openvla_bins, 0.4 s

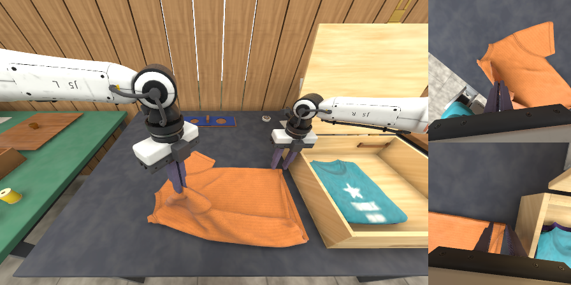R 260 92 570, 0 74 67, 100 0 0, 35. L -93 118 385, 0 81 59, 62 -46 63, 4. Base. Head 0 42. Camera 1287, 0 -74 -67

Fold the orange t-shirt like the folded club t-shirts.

128 128 128 128 128 128 70 119 138 96 120 116 119 2 128 128 128 128 128
